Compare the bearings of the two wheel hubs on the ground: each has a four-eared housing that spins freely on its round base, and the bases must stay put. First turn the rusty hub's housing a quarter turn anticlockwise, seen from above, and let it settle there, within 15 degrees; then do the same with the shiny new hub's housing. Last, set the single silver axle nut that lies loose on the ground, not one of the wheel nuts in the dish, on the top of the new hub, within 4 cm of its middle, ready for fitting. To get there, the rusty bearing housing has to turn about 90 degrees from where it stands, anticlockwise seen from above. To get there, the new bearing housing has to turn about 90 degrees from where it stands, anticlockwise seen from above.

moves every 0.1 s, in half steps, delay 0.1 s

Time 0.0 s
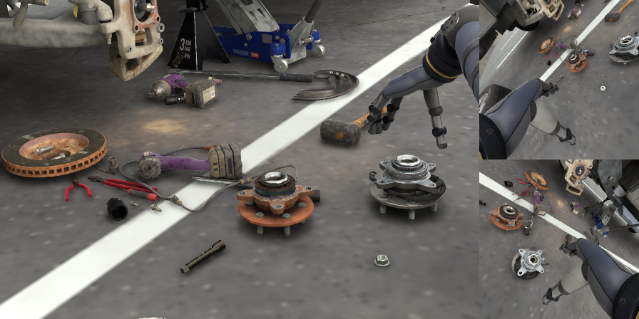C524 R614613625500600500432500573096t515488623i521606624m504606625r487607622l472604602e708564633 L566612523500600500568500426096t515512623i521394624m504394625r487393622l472396602e584581426

hold
R500506500 L500506500
R500518500e500518500 L500518500e500518500
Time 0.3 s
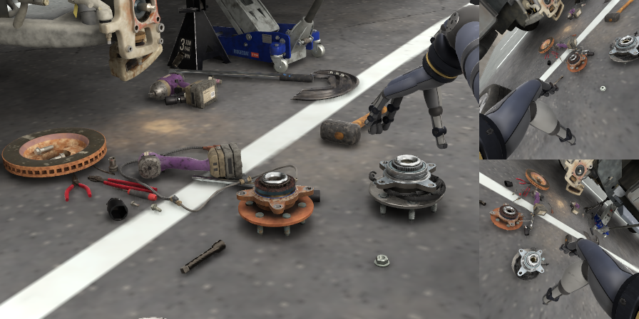C524 R614613625500600500432500573096t515488623i521606624m504606625r487607622l472604602e708564633 L566612523500600500568500426096t515512623i521394624m504394625r487393622l472396602e584581426

R500532500e500534500 L500532500e500532500
R500534500e500536500 L500534500e500534500
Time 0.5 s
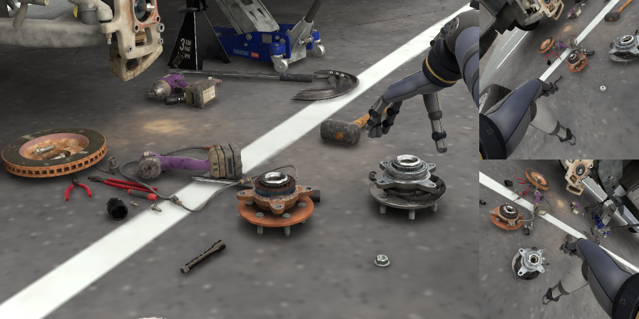C524 R614616625500600500432500573096t515488623i521606624m504606625r487607622l472604602e707566634 L566614523500600500568500426096t515512623i521394624m504394625r487393622l472396602e584583426

R500522500e500524500 L500520500e500522500
hold
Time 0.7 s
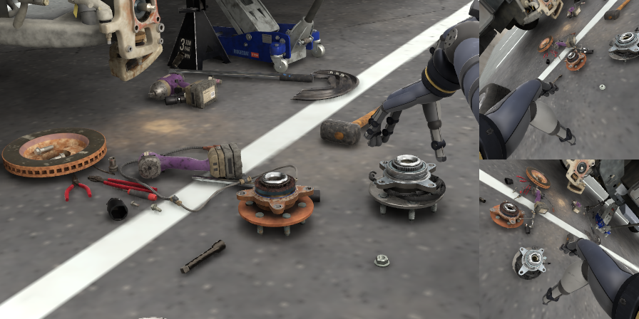C524 R614619625500600500432500573096t515488623i521606624m504606625r487607622l472604602e707570634 L566618523500600500568500426096t515512623i521394624m504394625r487393622l472396602e584587426

R500500500
hold
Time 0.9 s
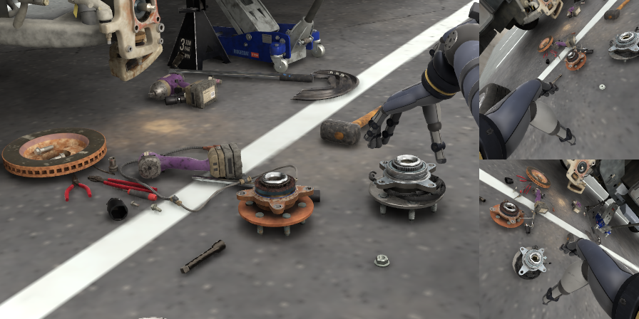C524 R614620625500600500432500573096t515488623i521606624m504606625r487607622l472604602e707571634 L566618523500600500568500426096t515512623i521394624m504394625r487393622l472396602e584588426

hold
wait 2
Le497518506
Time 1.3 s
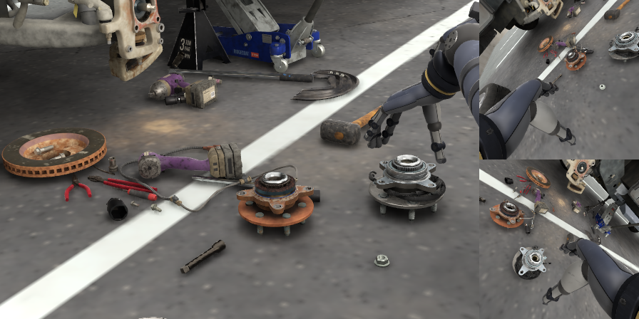C524 R614619625500600500432500573096t515488623i521606624m504606625r487607622l472604602e707571634 L566618523500600500568500426096t515512623i521394624m504394625r487393622l472396602e584588426

hold
R502500502 L498502502e497524508
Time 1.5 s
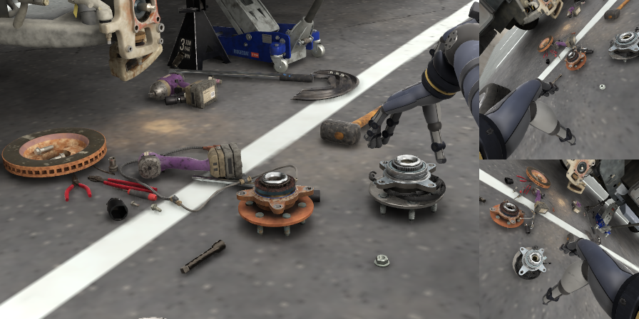C524 R614620625500600500432500573096t515488623i521606624m504606625r487607622l472604602e707571634 L566618523500600500568500426096t515512623i521394624m504394625r487393622l472396602e584589426

R509498507 L493508509500498502500e492518513
R520502517 L485518522502496502500e486538524
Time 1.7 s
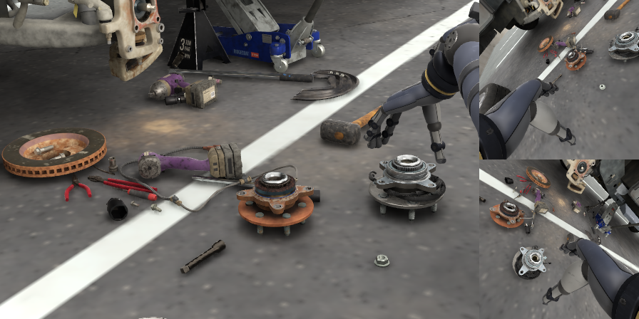C524 R614619625500600500432500573096t515488623i521606624m504606625r487607622l472604602e708571634 L566618523500600500568500426096t515512623i521394624m504394625r487393622l472396602e583592427

R536500533 L472530540503494505500e481580550
R550500547 L464544557505494507500e480598570
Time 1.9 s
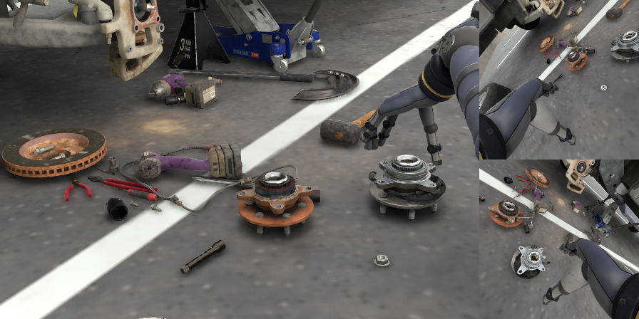C524 R616620627500600500432500573096t515488623i521606624m504606625r487607622l472604602e710572634 L564620525499600501569501427096t515512623i521394624m504394625r487393622l472396602e582595430

R561502557 L458554571505492509500
R568500562 L453558574507490509500
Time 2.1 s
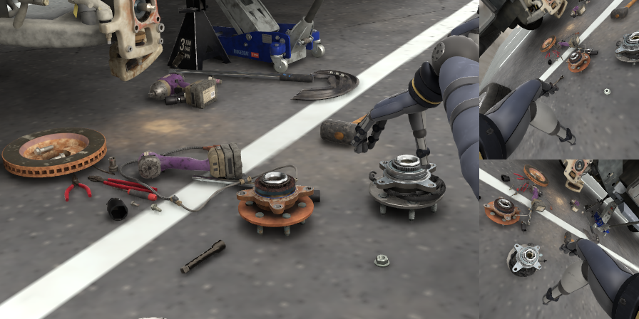C524 R621620632500600500432500573096t515488623i521606624m504606625r487607622l472604602e716572636 L560625532497600503570504429096t515512623i521394624m504394625r487393622l472396602e580606437

R571498567 L451558576507490509500
R570500564 L449558576507490509500
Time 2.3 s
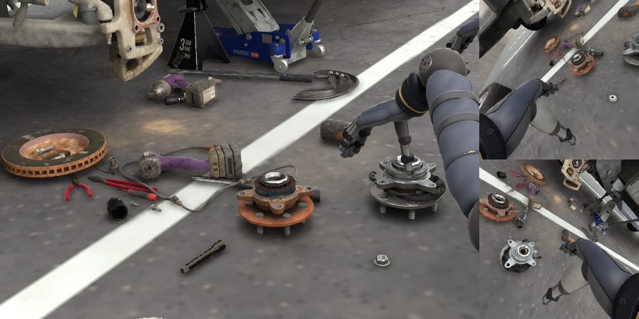C524 R628620638500600500432500573096t515488623i521606624m504606625r487607622l472604602e725573637 L555631540494600504573507432096t515512623i521394624m504394625r487393622l472396602e578614446

R561500557 L449560576507488509500
R550500545 L449562574508488511500
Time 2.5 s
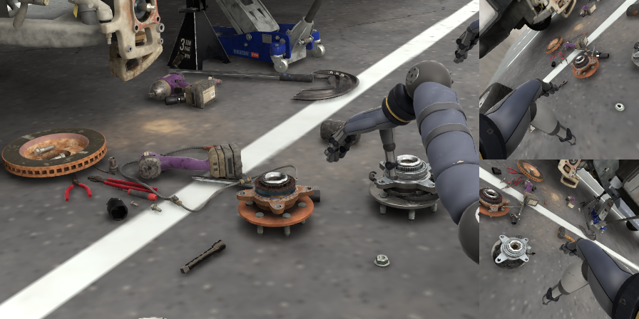C524 R636620646500600500432500573096t515488623i521606624m504606625r487607622l472604602e734574637 L549637548491599506575511435096t515512623i521394624m504394625r487393622l472396602e578621454

R534500533 L449560574508490511500
R520500519 L449560574507490509500
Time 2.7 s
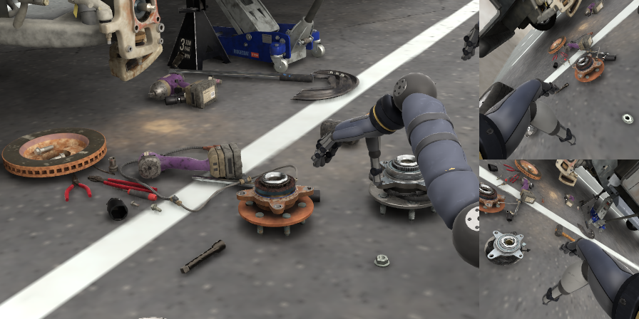C524 R642620651500600500432500573096t515488623i521606624m504606625r487607622l472604602e740575637 L544644557487599508577515438096t515512623i521394624m504394625r487393622l472396602e579626461

L449560574507490509500
L449560574509488509500
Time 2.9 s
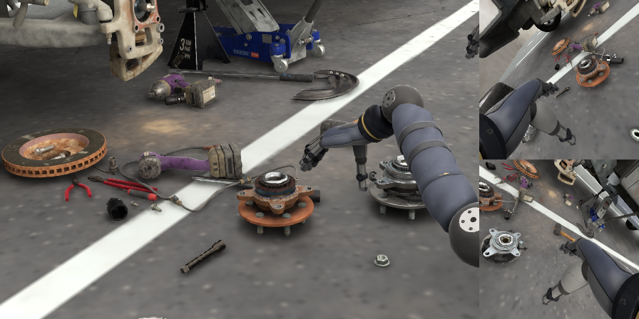C524 R644620653500600500432500573096t515488623i521606624m504606625r487607622l472604602e742575636 L538650565484598510579519441096t515512623i521394624m504394625r487393622l472396602e580630469

R500500500 L449562574509488509500
L447562573507490511500
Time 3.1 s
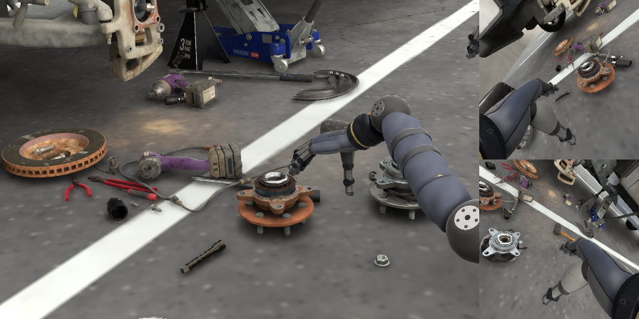C524 R644620653500600500432500573096t515488623i521606624m504606625r487607622l472604602e742575636 L533656573480597512580523445096t515512623i521394624m504394625r487393622l472396602e582633477

L447562571507490511500
L450560570509488509500
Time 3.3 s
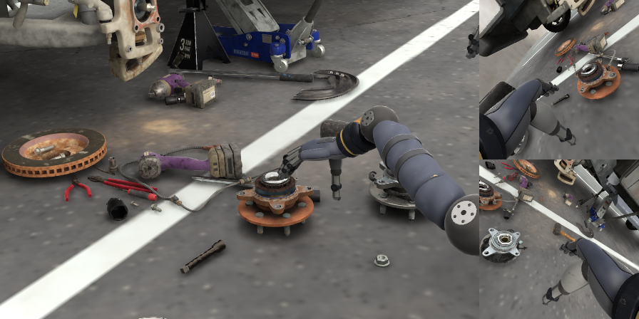C524 R644620653500600500432500573096t515488623i521606624m504606625r487607622l472604602e742575636 L527663582476596513581527448096t515512623i521394624m504394625r487393622l472396602e584635486

L454556566509490507500
L460548555507492507500
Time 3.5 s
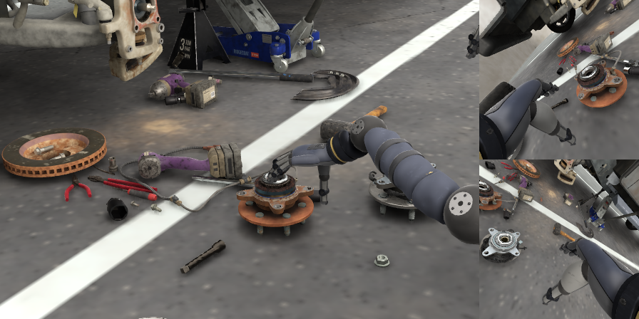C524 R644620653500600500432500573096t515488623i521606624m504606625r487607622l472604602e742575636 L522669590473595515582531452096t515512623i521394624m504394625r487393622l472396602e586636496

L471536536503494507500
L483524520501496504500
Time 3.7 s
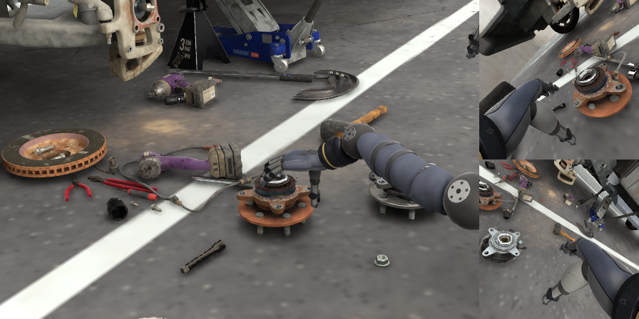C524 R644620653500600500432500573096t515488623i521606624m504606625r487607622l472604602e742575636 L518673596470594516583534455096t515512623i521394624m504394625r487393622l472396602e588634505

L491512507
L496504499502498500500
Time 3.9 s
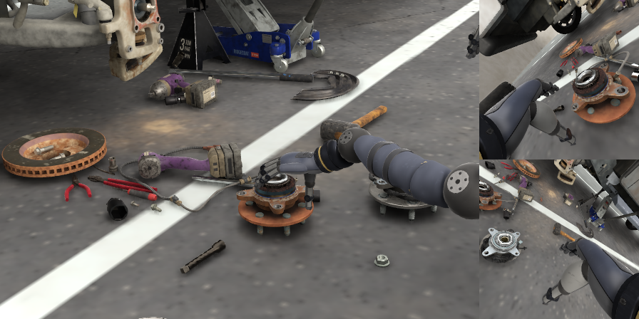C524 R644620653500600500432500573096t515488623i521606624m504606625r487607622l472604602e742575636 L516676599468594516583535456096t515512623i521394624m504394625r487393622l472396602e590633510

hold
hold
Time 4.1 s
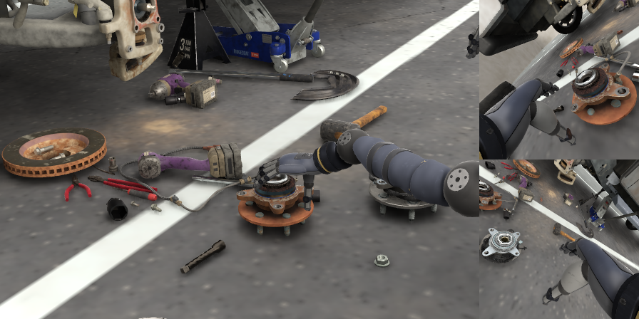C524 R644620653500600500432500573096t515488623i521606624m504606625r487607622l472604602e742575636 L515676599468593516583536457096t515512623i521394624m504394625r487393622l472396602e590633510

hold
L500510500
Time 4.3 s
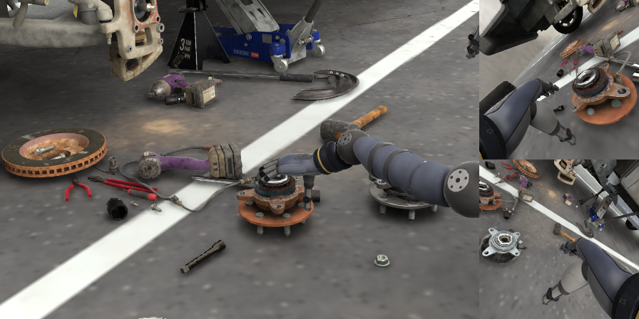C524 R644620653500600500432500573096t515488623i521606624m504606625r487607622l472604602e742575636 L515676599468593516583536457096t515512623i521394624m504394625r487393622l472396602e590633510

L500522500
L502542502
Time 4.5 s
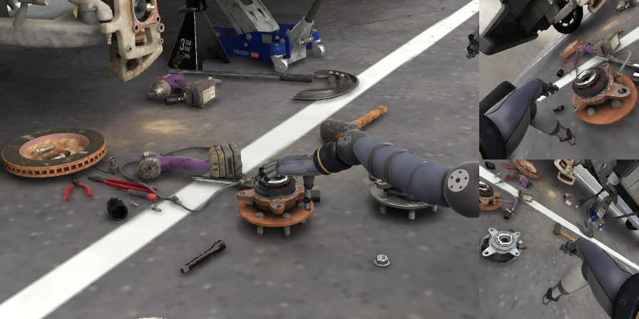C524 R644620653500600500432500573096t515488623i521606624m504606625r487607622l472604602e742575636 L515677599468593516583536457096t515512623i521394624m504394625r487393622l472396602e590633510

L502558502
L502566500
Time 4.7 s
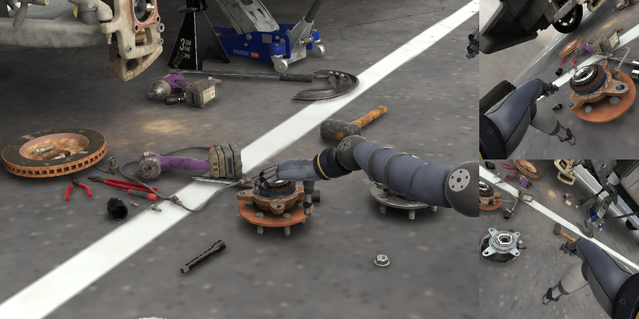C524 R644620653500600500432500573096t515488623i521606624m504606625r487607622l472604602e742575636 L515681599468593516583536457096t515512623i521394624m504394625r487393622l472396602e591633512

L506560499
L523540495e511512495
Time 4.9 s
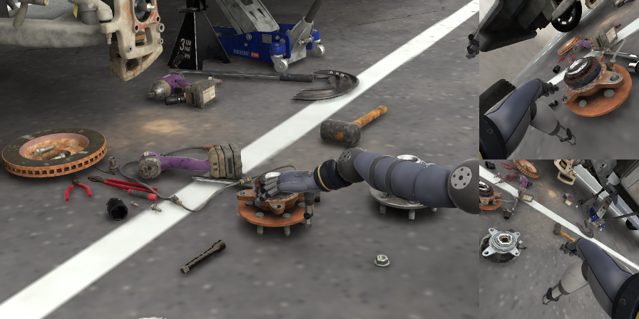C524 R644620653500600500432500573096t515488623i521606624m504606625r487607622l472604602e742575636 L515689599468593516583536457096t515512623i521394624m504394625r487393622l472396602e593634515

L540520491
L553506493
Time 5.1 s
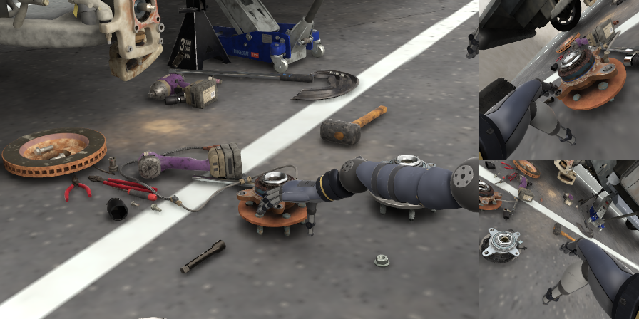C524 R644620653500600500432500573096t515488623i521606624m504606625r487607622l472604602e742575636 L517693599468593516583536457096t515512623i521393624m504394625r487393622l472396602e594635515

R500500500 L566506503i501505502
L567504514i502507503
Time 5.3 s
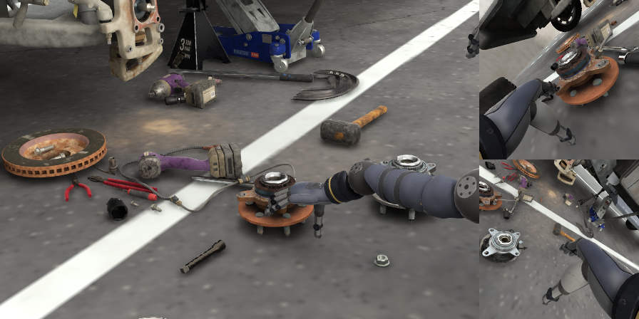C524 R644620653500600500432500573096t515488623i521606624m504606625r487607622l472604602e742575636 L522694598468593516583536458096t515512623i520389622m504394625r487393622l472396602e595638510

L563504525i502508503
L563504539i503511505
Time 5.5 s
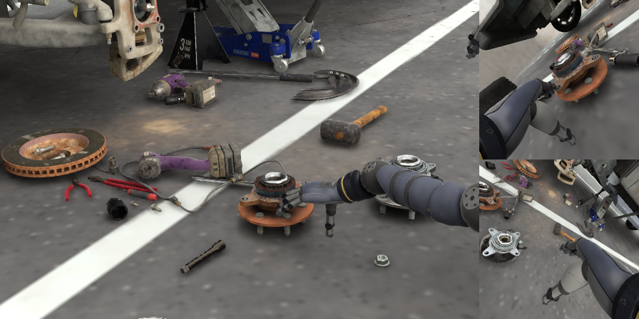C524 R644620653500600500432500573096t515488623i521606624m504606625r487607622l472604602e742575636 L529694599467593516583536458096t515512623i518387621m504394625r487393622l472396602e598641508

L563506553i506514506
L548506557i507512505
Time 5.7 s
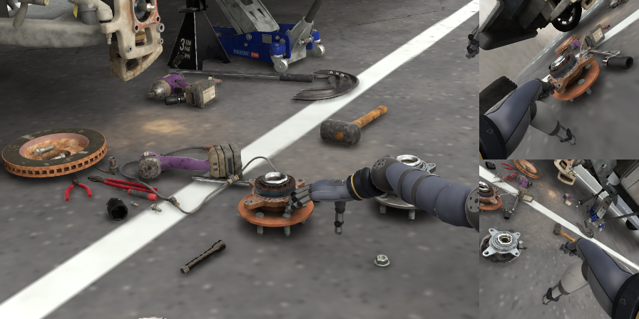C524 R644620653500600500432500573096t515488623i521606624m504606625r487607622l472604602e742575636 L534694602467593516584537459096t515512623i516389622m504394625r487393622l472396602e600643510

L534502557i505508503
L522498546i505503501
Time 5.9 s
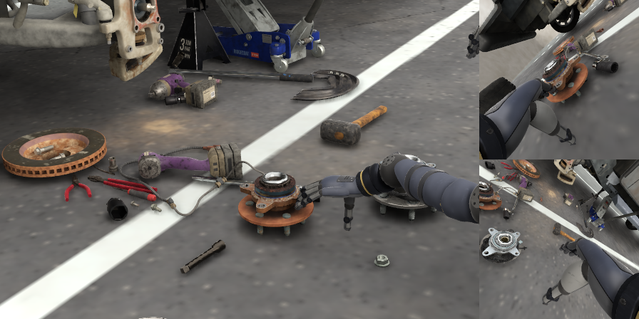C524 R644620653500600500432500574096t515488623i521606624m504606625r487607622l472604602e742575636 L540695608468593516583536458096t515512623i518398625m504394625r487393622l472396602e603642515

L517498537i508500501
L509498523i507497500
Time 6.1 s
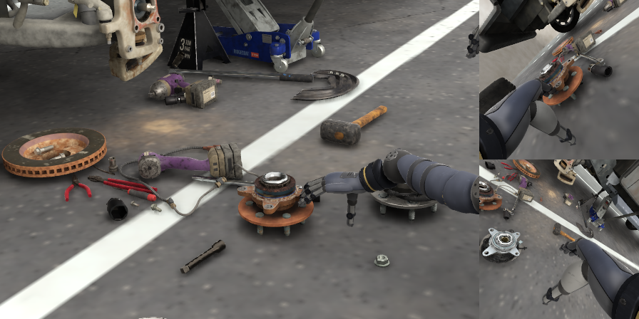C524 R644620653500600500432500573096t515488623i521606624m504606625r487607622l472604602e742575636 L541695612468593516584536459096t515512623i517401626m504394625r487393622l472396602e605640520

Li506494498
Li505493498
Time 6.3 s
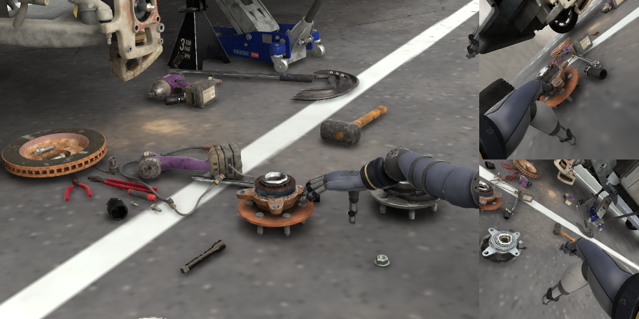C524 R644620653500600500432500573096t515488623i521606624m504606625r487607622l472604602e742575636 L542695614468593516583536458096t515512623i521403627m504394625r487393622l472396602e606639522

L501494504i505492498
R500500500 Li505490497
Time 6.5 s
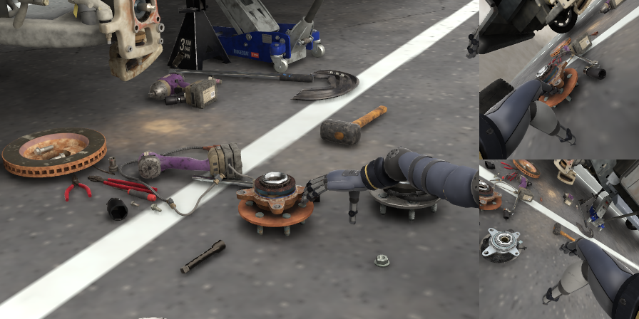C524 R644620653500600500432500574096t515488623i521606624m504606625r487607622l472604602e742575636 L543695614468593516583536458096t515512623i522403627m504394625r487393622l472396602e606639522

Li504489496
Li503488496
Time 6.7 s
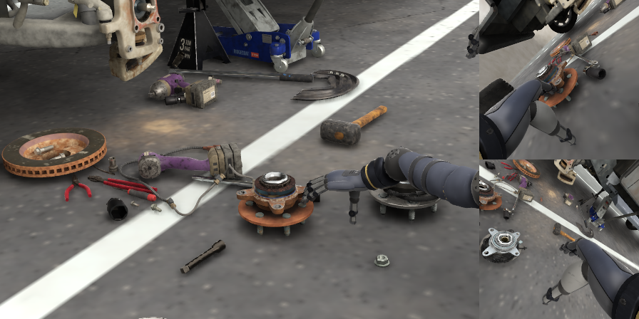C524 R644620653500600500432500573096t515488623i521606624m504606625r487607622l472604602e742575636 L543695614468594516583535458096t515512623i523401626m504394625r487393622l472396602e606639522

Li502488496
L499492504i502487495
